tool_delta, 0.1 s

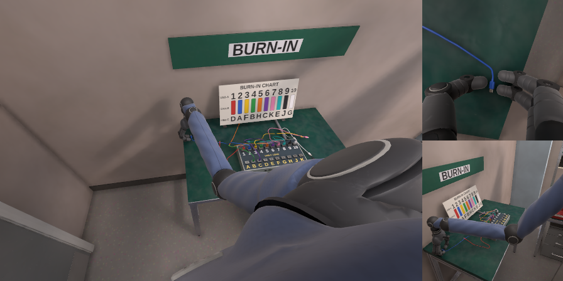R -127 948 806, 2 100 -8, -95 -1 -32, 18, tips 0 -21 159, 15 19 160, -15 19 160. Base. Head -35 50. Camera 952, 0 77 64, 100 0 0

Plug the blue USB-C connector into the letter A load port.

R501499501500497500501t500500499i500500500m500500500 B500500500 E501500
